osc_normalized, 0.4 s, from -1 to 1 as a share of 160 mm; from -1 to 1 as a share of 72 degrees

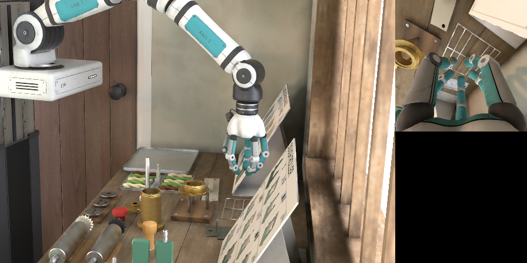R 717 -74 937, 0 0 -100, 97 -23 0, 34, tips 0 -27 146, 23 -7 147, 14 20 147, -14 19 147, -23 -7 147. Base. Camera 1071 -1640 1423, -29 93 -24, 95 30 2

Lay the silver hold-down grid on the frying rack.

[0.099, -0.019, -0.193, -0.001, 0.004, 0.194, 0.59, 0.000, 0.021, 0.012, 0.027, -0.008, 0.011, 0.017, 0.026, 0.011, -0.017, 0.023, 0.011, -0.030, -0.007, 0.010, 0.000, 0.000, 0.000]
